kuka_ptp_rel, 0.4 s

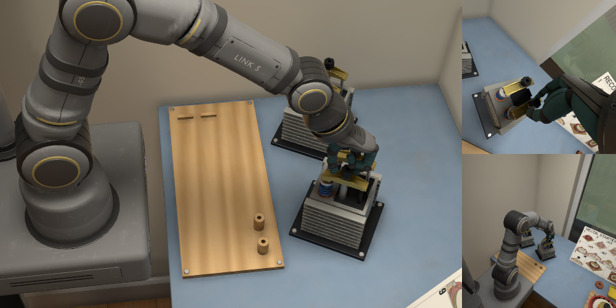R joints -6 14 -6 115 -4 22 9, 501 3 167, -13 0 -99, 99 -10 -13, 13, tips 13 22 104, 13 58 106, 5 37 62. Torso joints 579. Base. Camera 229 -694 1071, 8 64 -77, 99 -12 0

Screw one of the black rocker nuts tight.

PTP_REL {A1 25.39, A2 8.01, A3 21.43, A4 -9.36, A5 20.30, A6 16.19, A7 -62.96}
